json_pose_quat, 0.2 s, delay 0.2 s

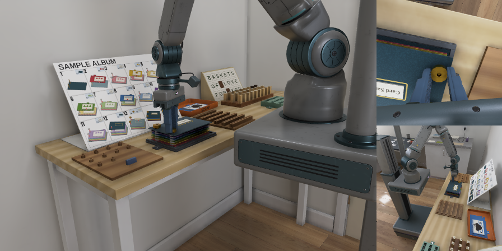R 430 140 65, -1 1 -100, -20 98 1, 23. Base. Camera -169 797 338, 60 -74 -29, -78 -62 -4
{"arm": {"position": [0.430, 0.140, 0.065], "rotation": [0.003, 0.102, -0.995, -0.004], "gripper": 0.023}, "base": [0.000, 0.000, 0.000]}

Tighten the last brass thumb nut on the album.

{"arm": {"position": [0.429, 0.142, 0.065], "rotation": [0.004, 0.088, -0.996, -0.008], "gripper": 0.036}}
